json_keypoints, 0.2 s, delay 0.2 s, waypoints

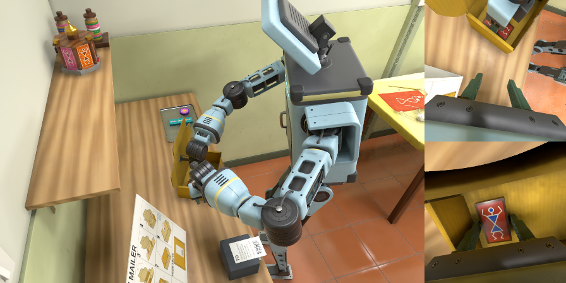R 449 136 22, 1 6 -100, -5 -100 -6, 66. L 390 296 143, -1 -27 -96, -95 -31 9, 55. Base. Camera 297 1010 1095, 7 -74 -67, -100 -9 0
{"right": {"points": [447.5, 128.9, 142.2, 451.3, 178.9, 25.1, 447.0, 93.6, 19.8]}, "left": {"points": [390.3, 327.7, 259.0, 354.0, 284.1, 146.8, 425.2, 307.5, 139.9]}, "base": [0.0, 0.0, 0.000]}

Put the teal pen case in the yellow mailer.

{"right": {"points": [448.2, 119.0, 202.2, 452.3, 168.9, 85.1, 448.0, 83.6, 79.8]}, "left": {"points": [389.4, 327.1, 260.2, 353.2, 283.6, 148.0, 424.4, 307.0, 141.1]}, "base": [-0.3, 0.0, 0.000]}
